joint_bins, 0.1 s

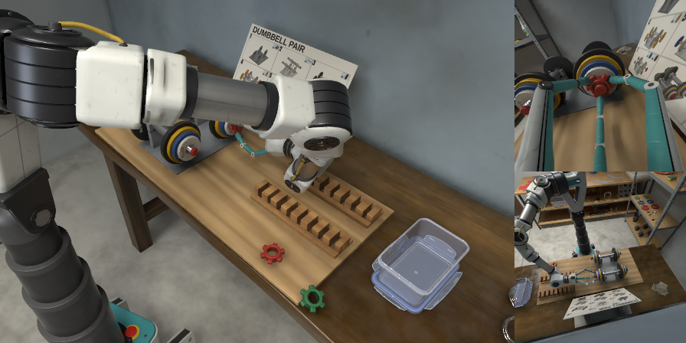R joints 69 51 -129 76 41 55 160, 596 -166 94, 35 92 -17, 58 -36 -73, 42, tips 0 -27 200, 24 13 199, -24 14 199. Torso joints 406. Base. Camera -289 -636 797, 68 32 -66, 42 -91 0

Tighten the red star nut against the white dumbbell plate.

128 131 128 128 126 130 127 63 128 128 128 129 128 128 128 128 128 128 128 128 128
